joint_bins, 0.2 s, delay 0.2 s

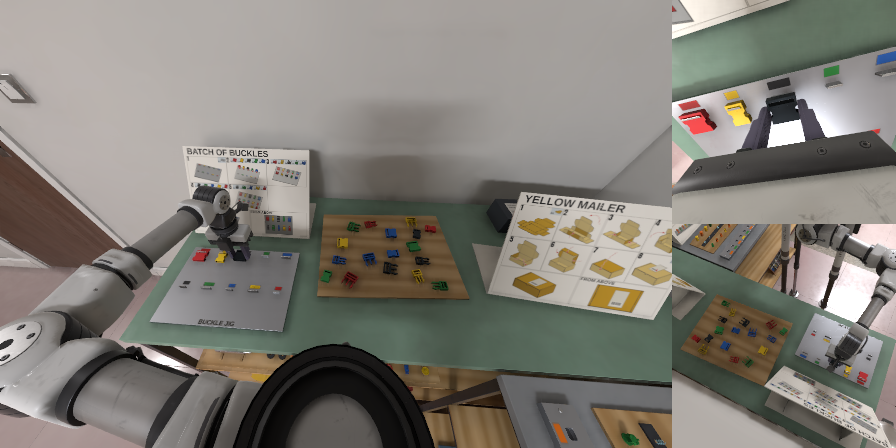R joints -82 92 98 98 90 82 -10, 673 293 42, -1 0 -100, -10 -100 0, 37. Torso joints 632. Base. Camera 250 -2 624, 69 -1 -73, -2 -100 0

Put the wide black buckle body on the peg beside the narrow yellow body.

128 127 130 128 129 127 128 0 128 128 128 128
